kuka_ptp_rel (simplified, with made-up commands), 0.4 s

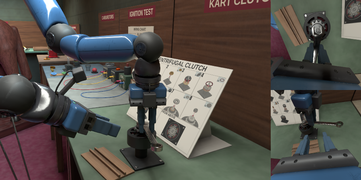R joints -7 -4 99 50 -55 120, 530 -25 1005, 54 69 -48, 79 -62 0, 44. L joints -16 31 64 -4 -97 -51, 598 82 969, -1 7 -100, 92 40 2, 19. Torso joints 826. Base. Camera 744 -508 1234, -28 93 -25, 96 30 2

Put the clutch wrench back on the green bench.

R: PTP_REL {A1 0.05, A2 0.04, A3 -0.07, A4 0.05, A5 -0.03, A6 -0.06}
L: PTP_REL {A1 -0.27, A2 -0.80, A3 1.18, A4 0.06, A5 0.03, A6 -3.52}
L: GRIP(5.8)
